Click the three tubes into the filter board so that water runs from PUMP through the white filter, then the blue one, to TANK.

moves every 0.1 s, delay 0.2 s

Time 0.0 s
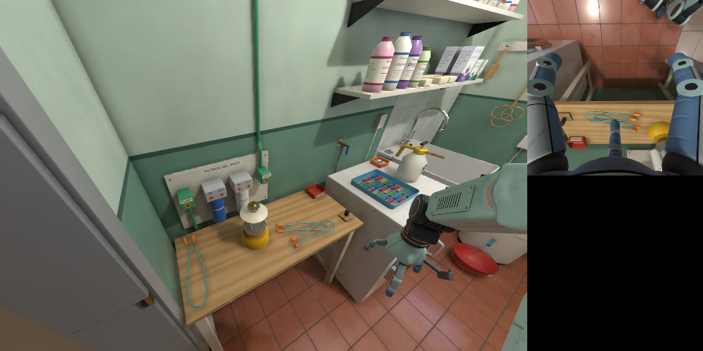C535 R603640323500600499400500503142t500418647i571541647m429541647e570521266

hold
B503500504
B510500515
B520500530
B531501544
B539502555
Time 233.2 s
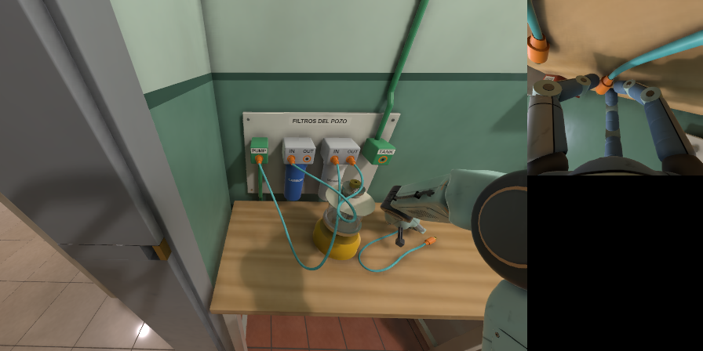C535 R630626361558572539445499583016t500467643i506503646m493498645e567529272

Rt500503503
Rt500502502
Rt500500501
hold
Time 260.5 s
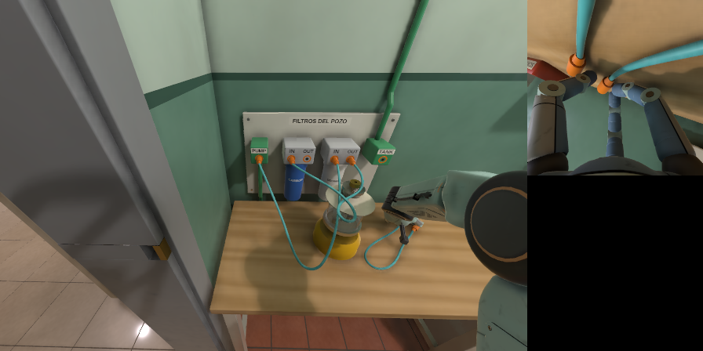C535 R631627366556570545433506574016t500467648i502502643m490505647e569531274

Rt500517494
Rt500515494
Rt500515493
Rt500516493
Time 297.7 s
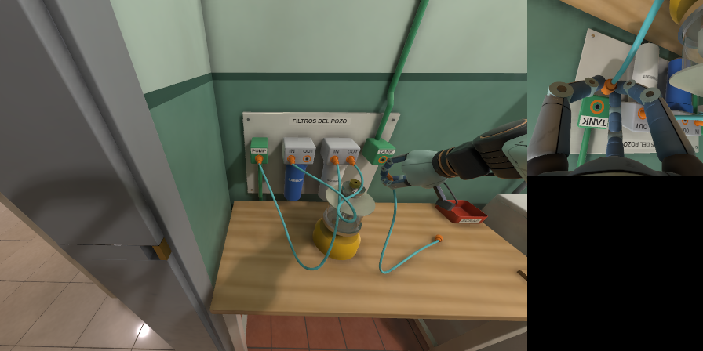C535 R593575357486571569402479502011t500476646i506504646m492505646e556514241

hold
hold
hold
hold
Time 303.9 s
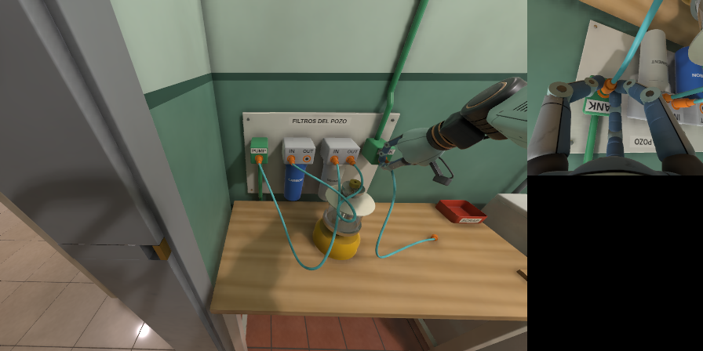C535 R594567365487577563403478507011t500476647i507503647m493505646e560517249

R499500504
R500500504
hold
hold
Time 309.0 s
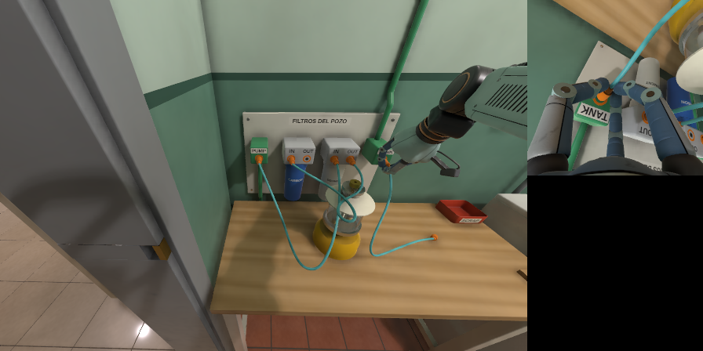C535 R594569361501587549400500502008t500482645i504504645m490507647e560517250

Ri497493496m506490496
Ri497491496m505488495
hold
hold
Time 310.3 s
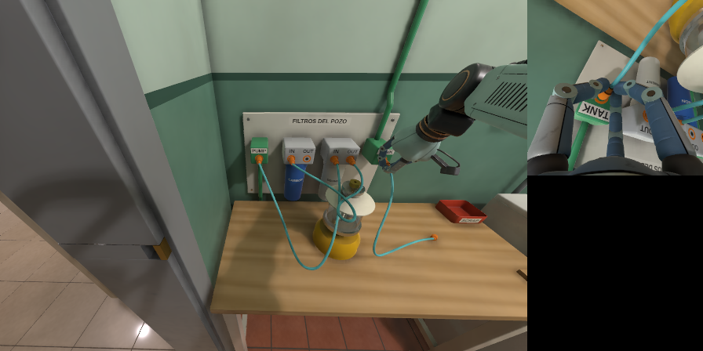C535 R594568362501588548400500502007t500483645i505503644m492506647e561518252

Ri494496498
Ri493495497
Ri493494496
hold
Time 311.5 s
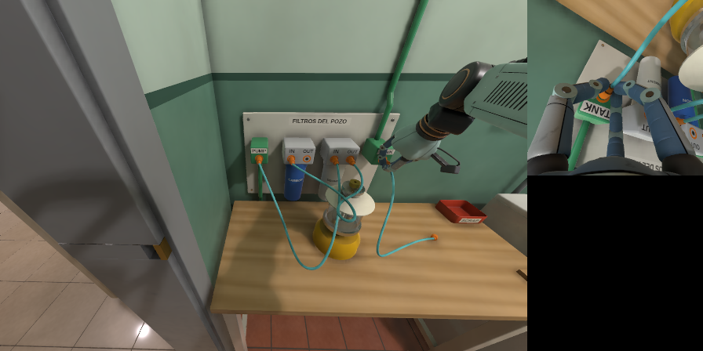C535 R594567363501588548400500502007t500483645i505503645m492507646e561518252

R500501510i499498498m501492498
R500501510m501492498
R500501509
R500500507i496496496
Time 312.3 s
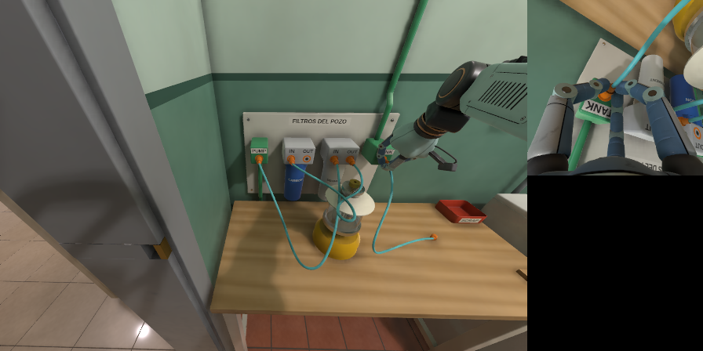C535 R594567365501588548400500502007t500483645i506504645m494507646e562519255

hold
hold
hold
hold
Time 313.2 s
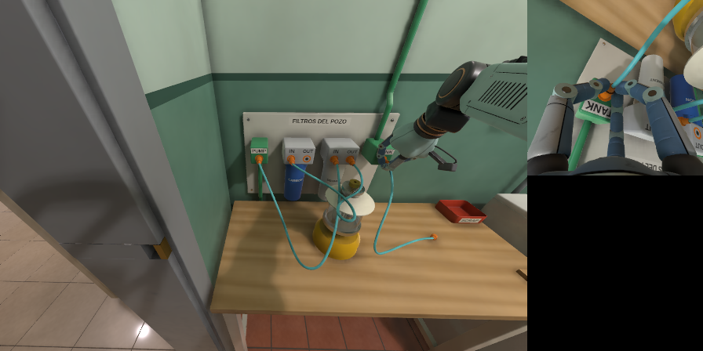C535 R594567365501588548400500502007t500483645i506504645m494507646e562519255

R500502507
R500502508
R499501509
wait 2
R500501504
R500501499
R499501497
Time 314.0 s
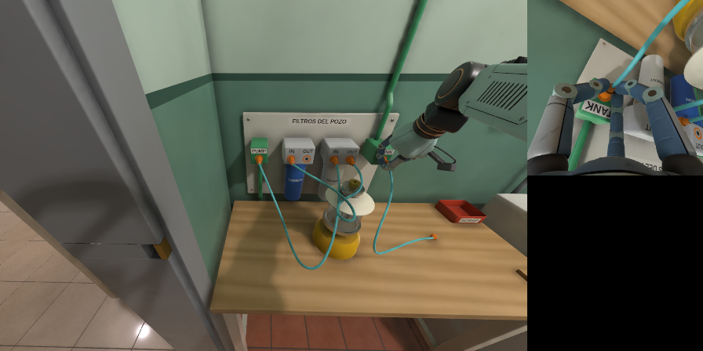C535 R594567365501588548400500502007t500483645i506504645m494507646e562519255

R499501497
R499500497t500510495i498497499
Rt500510496i498496499m503492497
R500500498t500509496i497494499
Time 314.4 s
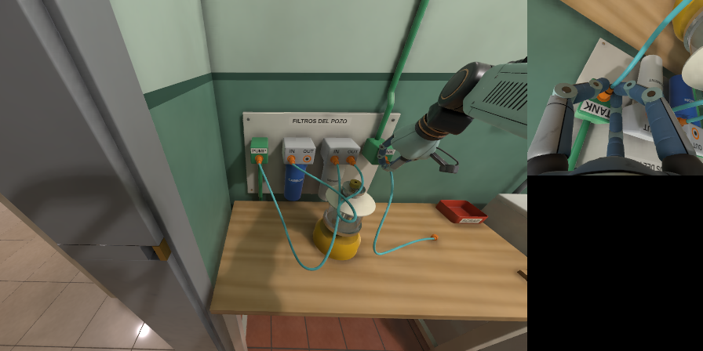C535 R594568363501587549400500502007t500483645i504504644m491507647e561518252

Ri497492498
Rt500509496i497491497
Rt500493500i497490496m501498500
Rt500495498i498491496m501497500
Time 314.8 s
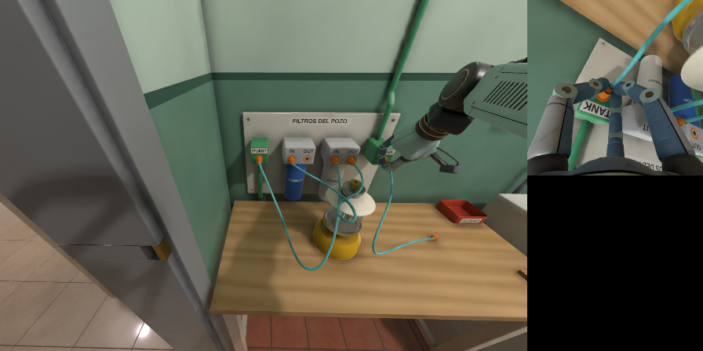C535 R594568363501587549400500502007t500482646i504503645m491506647e561518252

Rt500494498i500492496m502496499
Rt500494498i502496498
Rt500490501i503499499m503498499
Rt500491501i502501499m503499498
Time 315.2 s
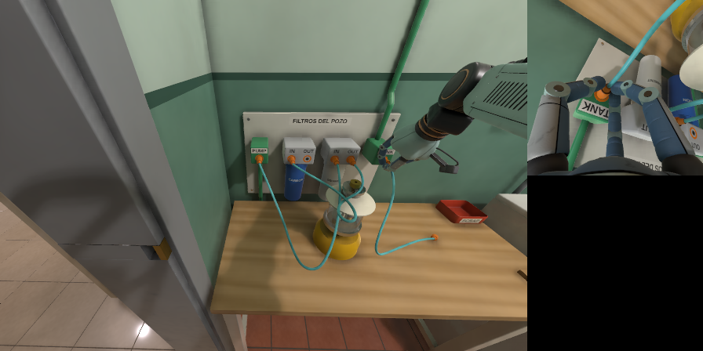C535 R594568363500587549400500502010t500476644i504500644m491505647e561518252

Rt500494502i501503500m504499498
Ri499504500m504499497
Ri499502501
Ri498500501m502497498
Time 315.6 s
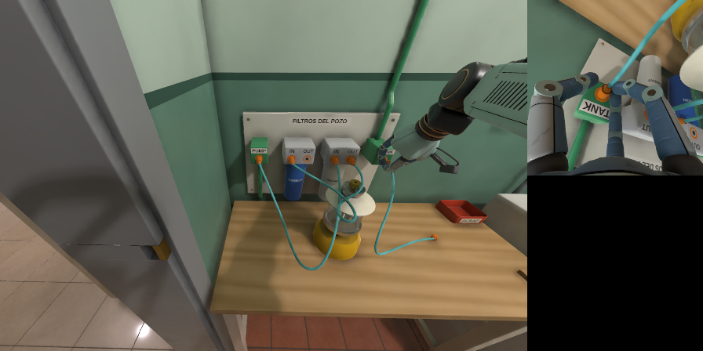C535 R594568363500587549400500502017t500466645i505502643m492506647e561518252

Rm500498499
Rt500499500m499499500
Rm499498500
R501498499m499497501
R504491492m500495500
R509484483500501500500m501494500
R521486475499505501500m503492498
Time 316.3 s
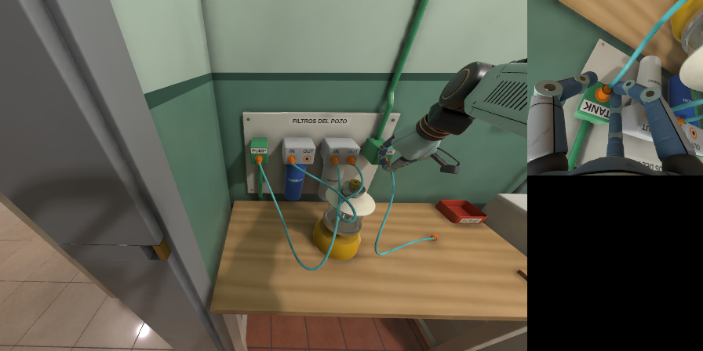C535 R594567363501587549400500502019t500465646i505503645m491506647e561518252

R532494472499511503500m503498499
R536503476498518505500m502503499
R533510482497522507500t500500501m501504500
R531516487497524507500
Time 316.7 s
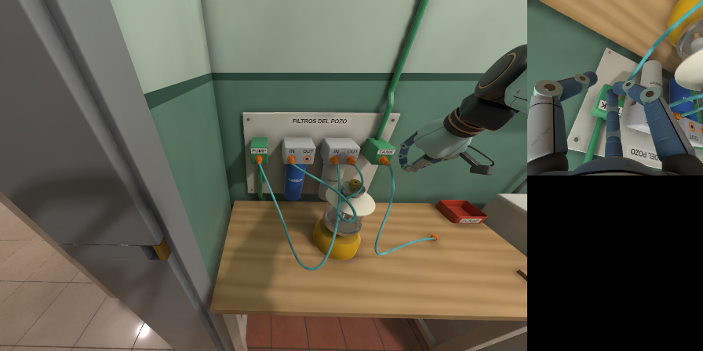C535 R603562353503588548401498510017t500465646i504502645m491500647e560516247

R529518489497525507500
R527519491497525507500
R527521493497525507500
R527525495497524507500
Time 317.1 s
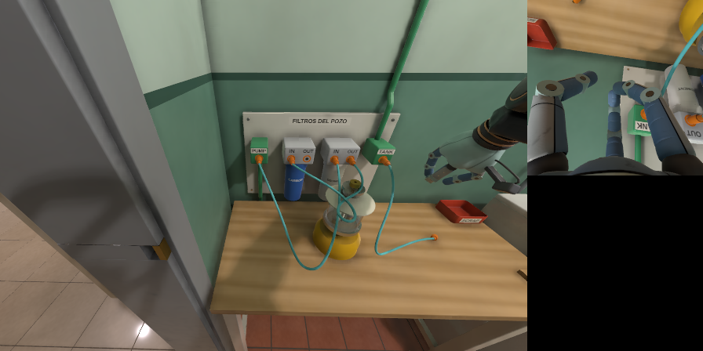C535 R616568346509590542411488544018t500465647i504503645m491504647e562516248

R527527495497524507500
R528532495497524507500
R529538496497523506500
R528542498498518505500
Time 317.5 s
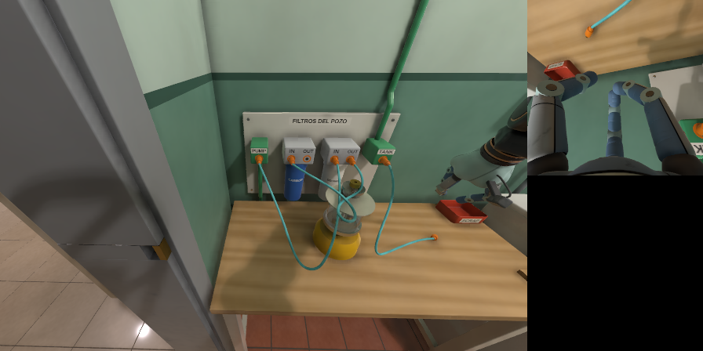C535 R628579343513593534434482573018t500465647i504503645m491504647e567519253

R524545499499513503500
R518542499499507501500
R512537499
R507530500500500500500
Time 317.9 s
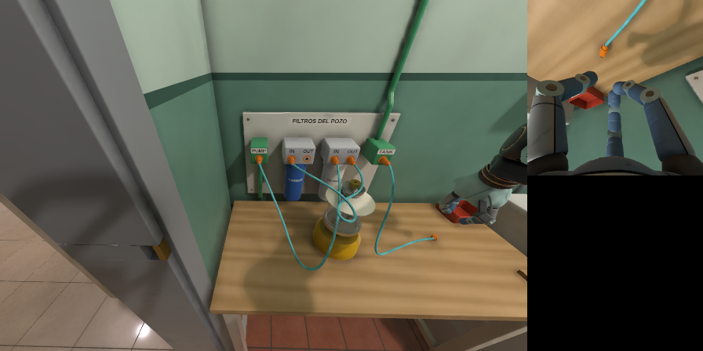C535 R640597342514595527459481589018t500465647i504503645m491504647e574524261

R503523500
R501512500
hold
R500500500
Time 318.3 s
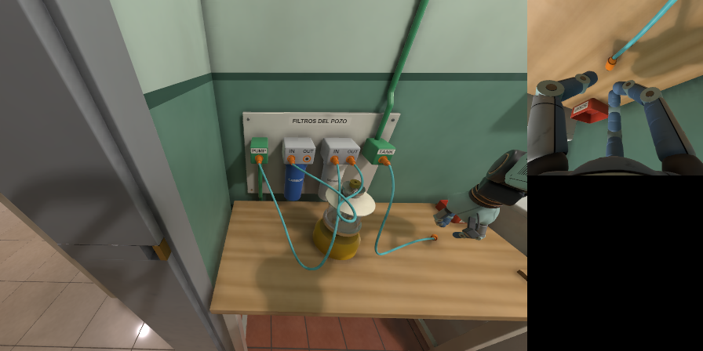C535 R644610342514595526461481590018t500465647i504503645m491504647e578527264

hold
R500501501
R502507505499497497500
R503514509498494494500
R501520509498493494500
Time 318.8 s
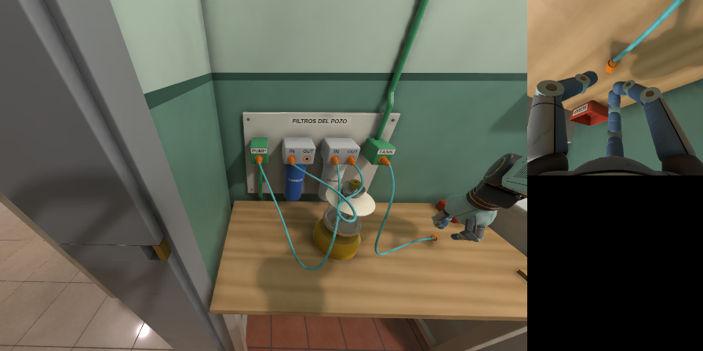C535 R644612342515595526460482590018t500465647i504502645m491504647e578527264

R498522507498494495500
R497520504
R496517501
R498513500
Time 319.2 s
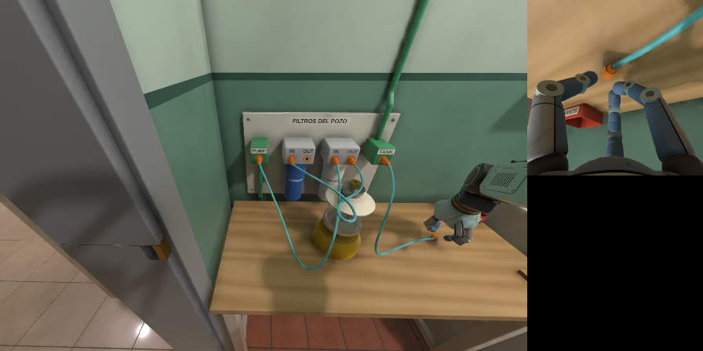C535 R644620346520595525450488586018t500465647i504503645m491504647e579529268

R498509500
R499505500
hold
hold
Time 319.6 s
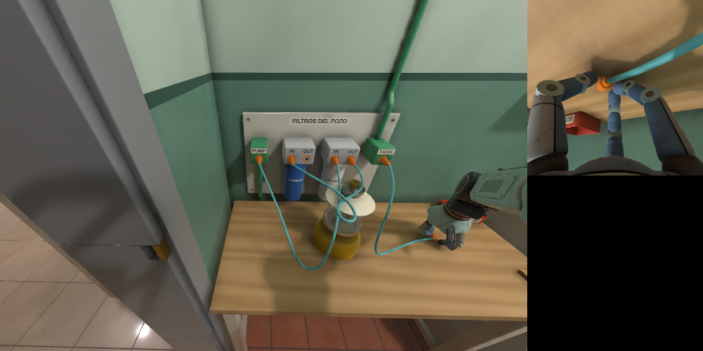C535 R643625346520595525451488586018t500465647i504502645m491504647e580531269

hold
R500500499
R499501499
hold
R500500500
hold
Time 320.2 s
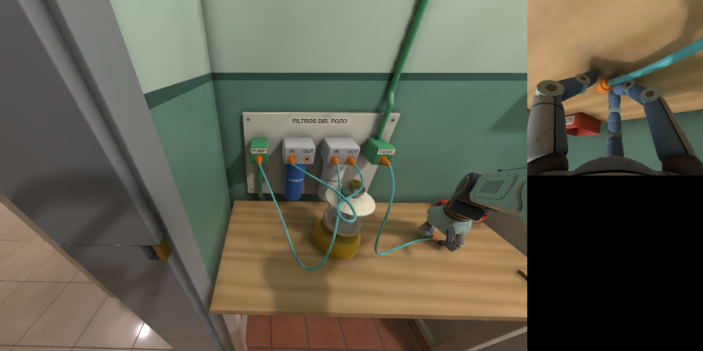C535 R643626345520595525451488586018t500465647i504503645m491504647e580531269

hold
Rt500509500
Rt500506502
Rt500513497
Rt500515495
Rt500516493
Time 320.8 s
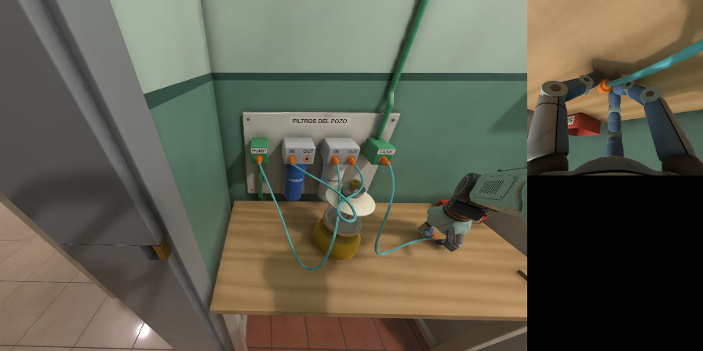C535 R643626345520595525451488586014t500470647i504502645m491504647e580531269

Rt500515494i499497498m501500499
Rt500513495i498493497m502498498
Ri498489495m502495497
Ri495488495m502492497
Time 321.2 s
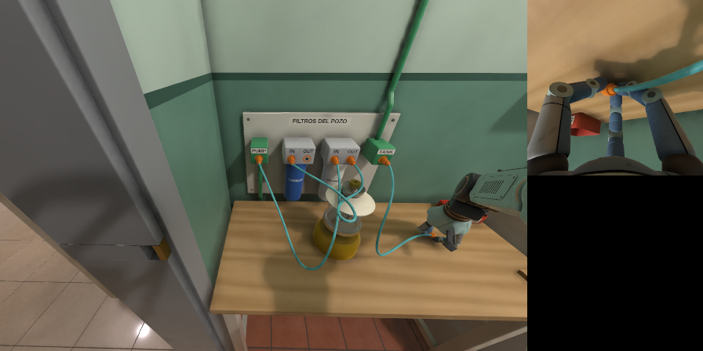C535 R643626345520595525451488586011t500480644i505507646m491508648e580531269

Ri495488494m502489496
Rm504489496
hold
hold
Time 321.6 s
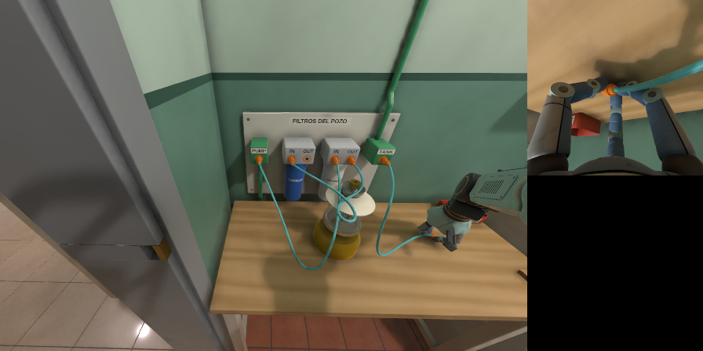C535 R643626345520595525451488586010t500480645i505506645m490507647e580531269

R499491500501498497500
R498481499502495495500
R496470499503493493500
R494464500504492491500
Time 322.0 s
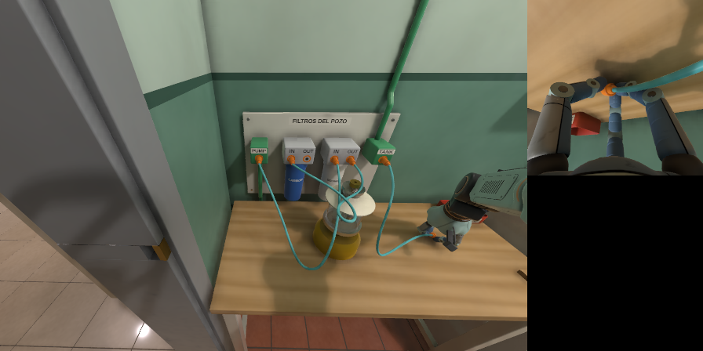C535 R643624345521594526449488585010t500479645i504505645m491506647e579530268

R491456501505489489500
R487450501505487489500
R483448501506486489500
R480448502506485489500
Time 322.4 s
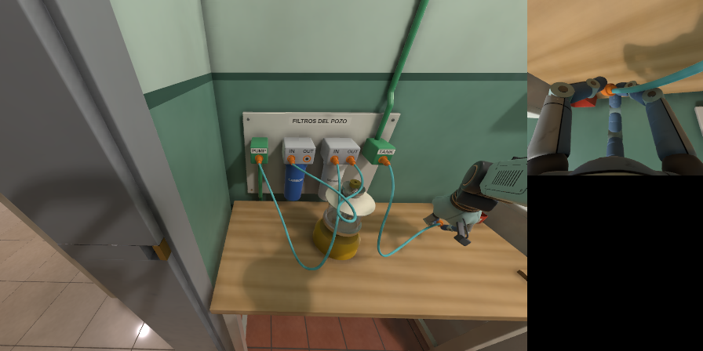C535 R641609346530589535437491577010t500479645i504505645m491506647e571523260

R477448503506485489500
R474450504506485490500
R470453504506485491500
R466454504506485492500
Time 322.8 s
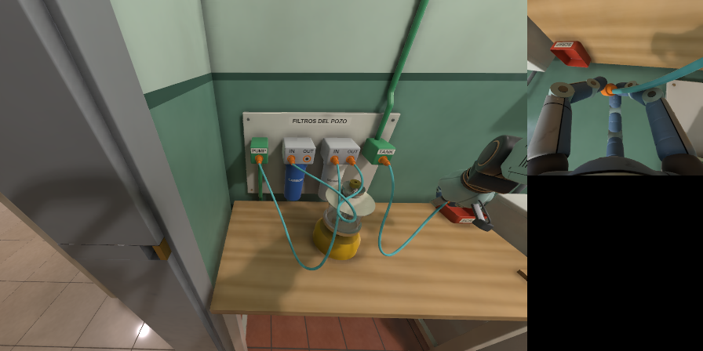C535 R633586347535580550421497561010t500479645i504505645m491506647e561516248

R462457504506485493500
R460460504505485494500
R457463505505486495500
R455467505505487496500
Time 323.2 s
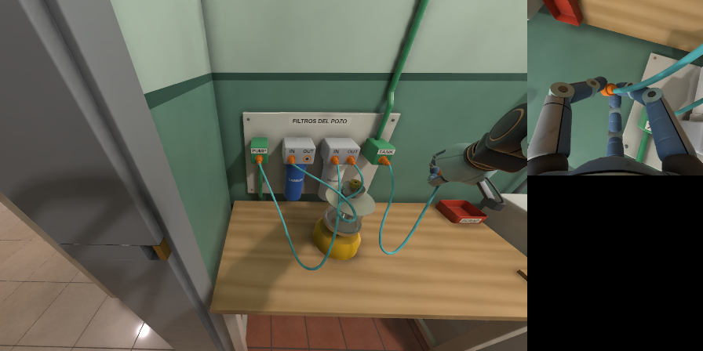C535 R618566349531570564409503542010t500479645i504505645m491506647e553513236

R453471505504488496500
R450474504504488497500
R448478504503489498500
R446482505502490498500m501499500
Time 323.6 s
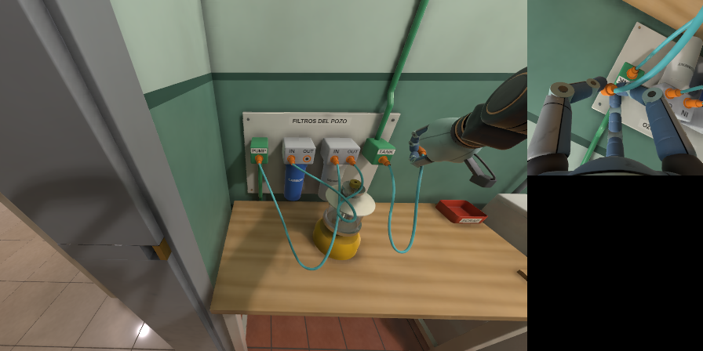C535 R598550351523563574403508523010t500479645i505505645m491506647e549511225

R445487505501491499500m502498500
R444492505501491499500m503497499
R443498505500492499500m503494498
R443504505498493500500i494490494m503492497
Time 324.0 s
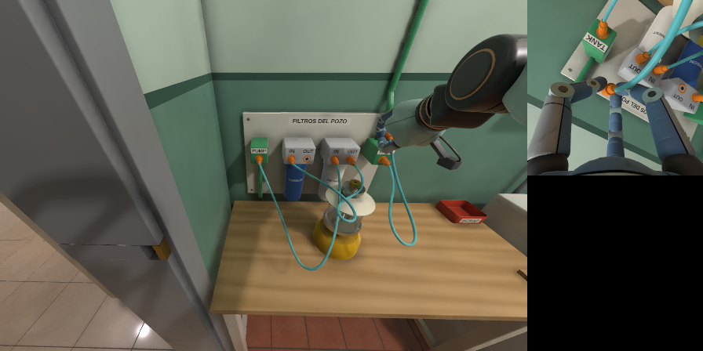C535 R575542353514560579401511509011t500479645i505505645m491507647e552511219

R447510505497495501500m502490497
R452515505497496501500
R460520504496497500500
R467523504496498500500
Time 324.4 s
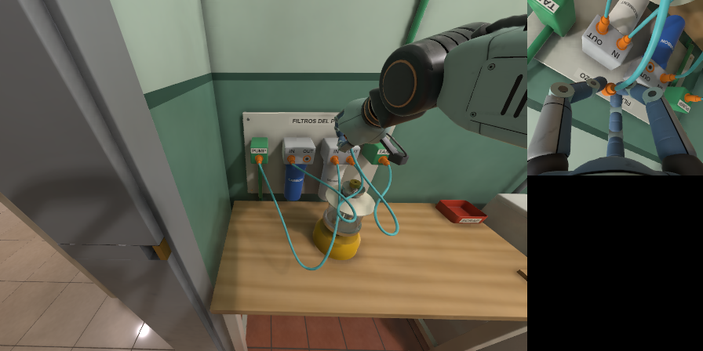C535 R550544355507562578401512500010t500479645i506505645m492506647e559511220

R476523504496499501500
R483522504496499501500
R490518503497499501500
R493514502497500501500
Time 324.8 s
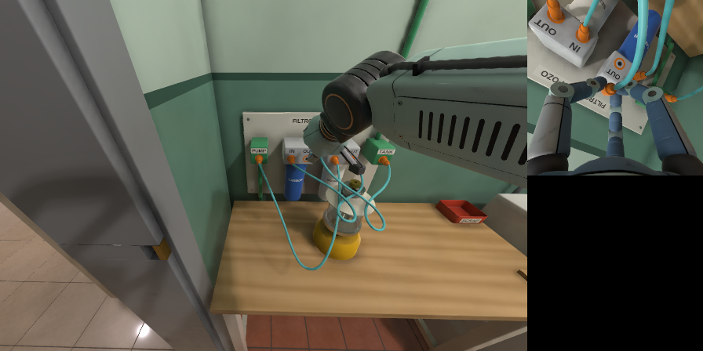C535 R536553357505566575401512496010t500479646i505505645m492506647e560512228

R496508501
hold
hold
hold
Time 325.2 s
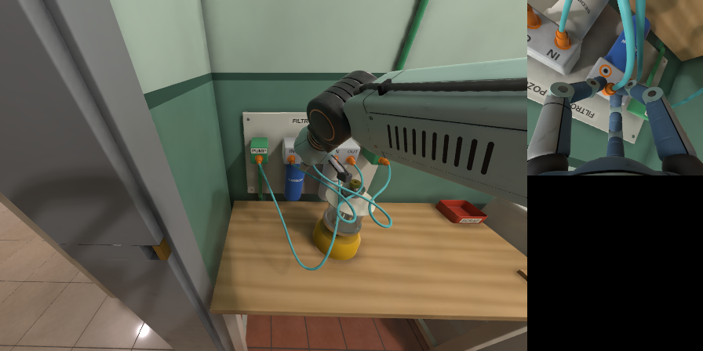C535 R532559358504569572401511495010t500479646i506504645m492506647e559512231

R503508501
R505516502500501500500
R506518504499502500500
R506517505499503500500
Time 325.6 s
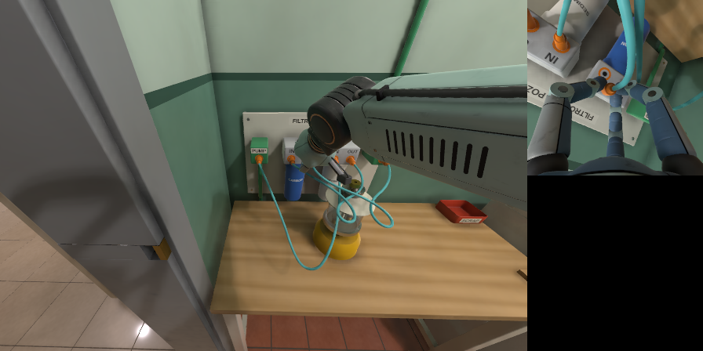C535 R533562358505569572401511496010t500479646i505504645m492506647e559512231

R504513508499503500500
R502507509
R501503507
hold
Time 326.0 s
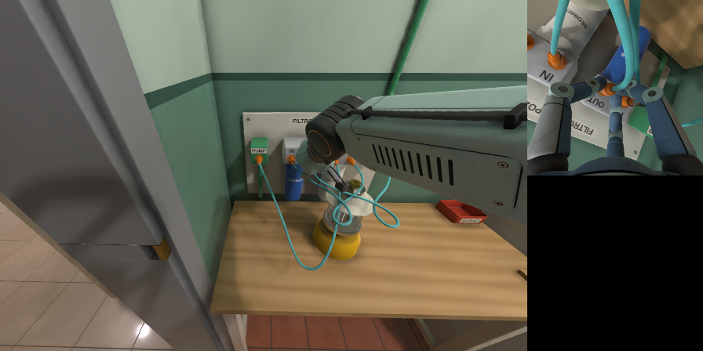C535 R535568361507570571401511499010t500479646i505504644m492506647e558512234

hold
R500501500
hold
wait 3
R500502501504504500500
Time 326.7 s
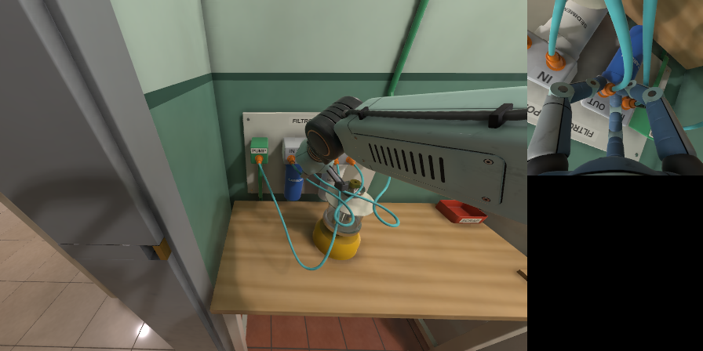C535 R535568362507570571401511499010t500479646i505504644m492506647e557513235

R499503501507506501500
R498502502506504501500
hold
R500501503
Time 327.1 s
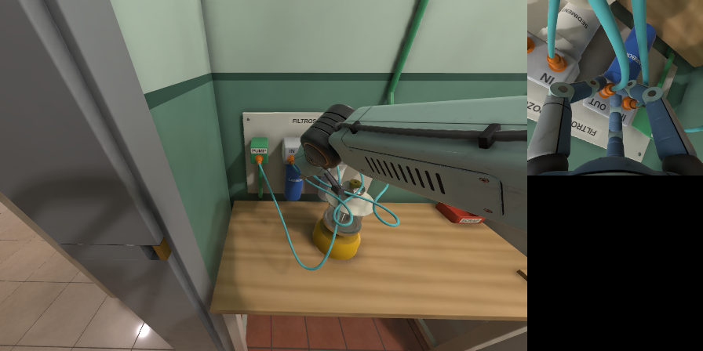C535 R535569362510566575401510505010t500479646i505504644m492506647e558513235

R500501504
R499501504
R499501505
R500501505
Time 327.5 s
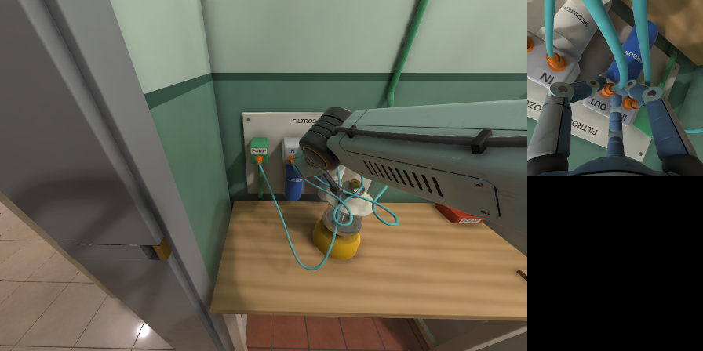C535 R535569363510565575401510505010t500478646i506504644m492506647e557513235

R500501505
R500500504
R500500504
R501501504
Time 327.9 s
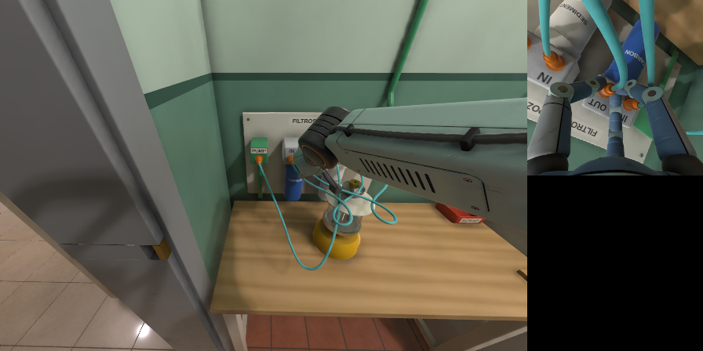C535 R535569364510565575401510505010t500478646i506504644m492506647e557513236

R501501505
R500501504
R499501504m499499499
R500501504
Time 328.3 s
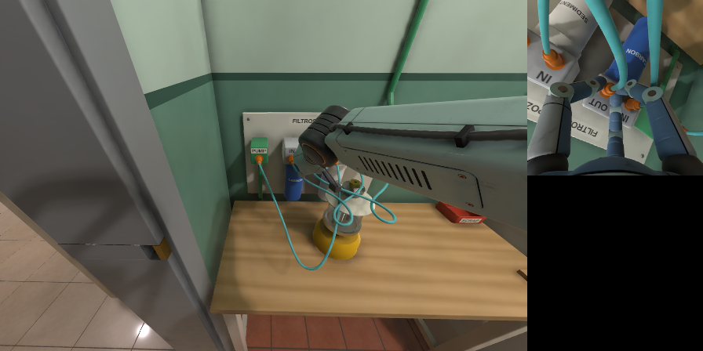C535 R535569365510565575401510505010t500478646i506504644m492506647e557513237

R500501505
hold
Ri494493495
hold
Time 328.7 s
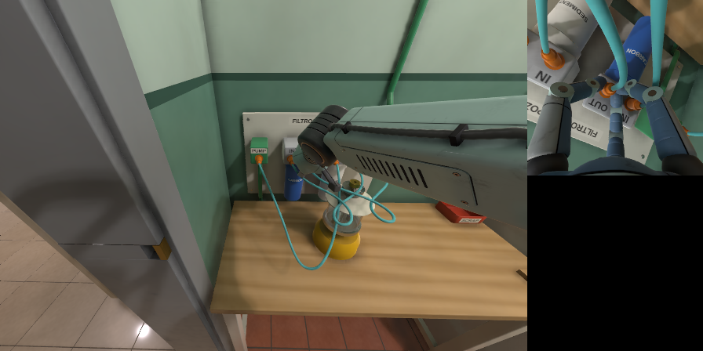C535 R535569366510565575401510505011t500479646i506504644m492507646e556513238

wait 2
R499501504
R499501505
R499501506
R499501507
R499501507
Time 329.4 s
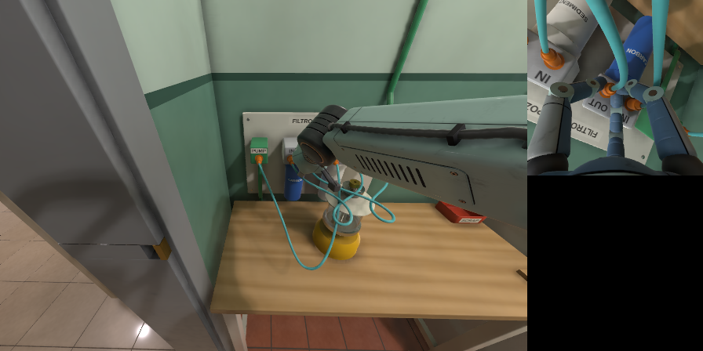C535 R535569366510565575401510505011t500479646i506504644m492507646e556513238

R499501507
hold
hold
hold
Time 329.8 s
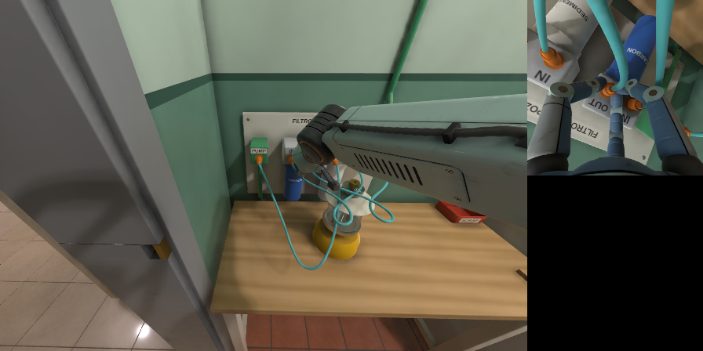C535 R535569367511565575401510505011t500479645i507504644m492507646e556513239

R499501504
R500501502
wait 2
Rt500495500i502501500m501500500
Rt500494499i504502500m501500500
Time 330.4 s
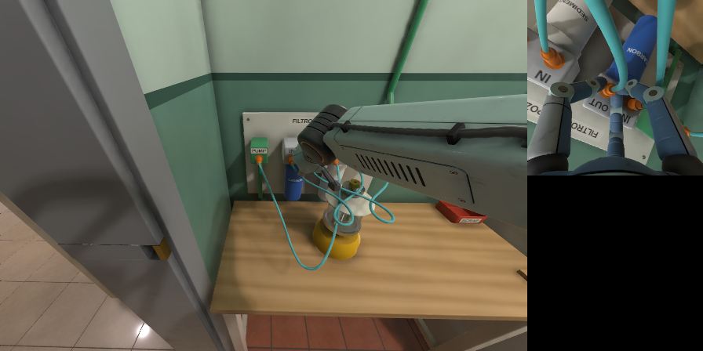C535 R535569366510565575401510505011t500479645i506504644m492508646e556513238

Rt500495498i504503500m499500500
Rt500494498i502502500m499499500
Rt500491499i500501500
Rt500494502i499500501m499499500
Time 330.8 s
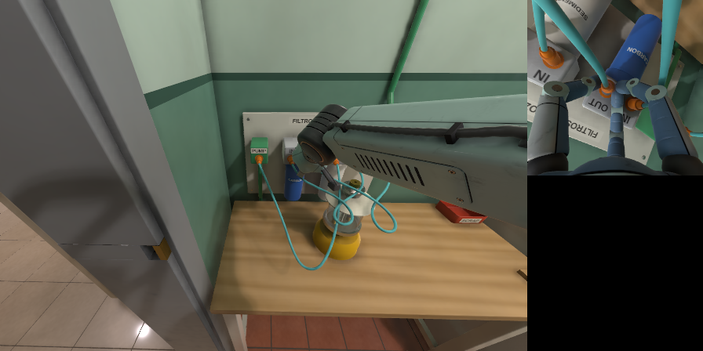C535 R535569366510565575401510505016t500473645i509505644m492508646e556513238

Ri498499501
Rt500500502m499499500
Rt500500501i499500501
Rt500500501i500500502
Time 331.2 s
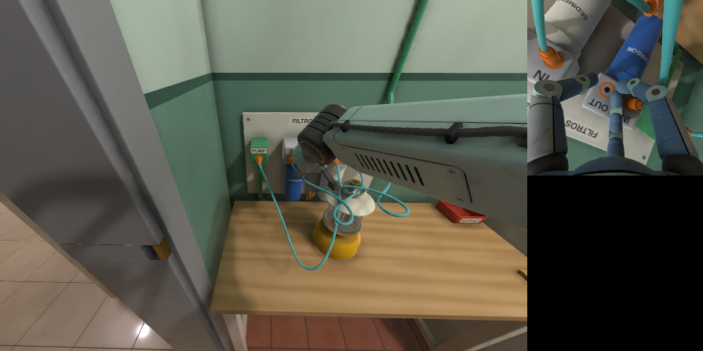C535 R535569366510565575401510505021t500466645i509505645m491507646e556513238

Rm499500500
hold
hold
hold
